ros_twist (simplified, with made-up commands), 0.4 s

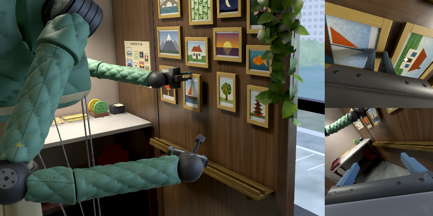R 369 -405 307, 63 76 -16, 71 -64 -30, 110. L 883 150 480, 99 -12 0, 0 0 100, 18. Base. Camera -428 -1338 765, 58 78 -23, 79 -61 -5

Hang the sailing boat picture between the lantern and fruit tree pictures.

right_twist: {linear: {x: 0.000, y: 0.000, z: 0.000}, angular: {x: 0.00, y: 0.00, z: 0.00}}
right_gripper: {position: 0.110}
left_twist: {linear: {x: 0.060, y: -0.007, z: 0.000}, angular: {x: 0.00, y: 0.00, z: 0.00}}
left_gripper: {position: 0.000}
cmd_vel: {linear: {x: 0.000, y: 0.000}, angular: {z: 0.000}}
